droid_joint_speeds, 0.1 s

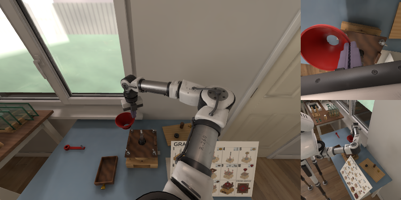R joints 29 109 -92 105 -72 84 41, 686 200 265, 1 0 -100, 55 -84 0, 2. Torso joints 679. Base. Camera 256 16 725, 79 15 -60, 18 -98 0

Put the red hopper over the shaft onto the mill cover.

[0.44, 0.02, 0.52, 0.19, 0.21, 0.42, -0.29, 1.00, -0.011, 0.000, 0.000, 0.00]
